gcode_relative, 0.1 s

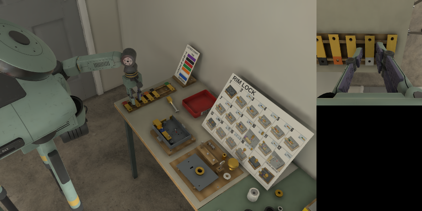R 611 113 39, -1 -12 -99, -99 10 0, 30. Base. Camera 21 -814 1106, 43 55 -72, 77 -63 -1

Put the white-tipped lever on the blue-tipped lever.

G91 G1 X0.1 Y0.7 Z-2.9
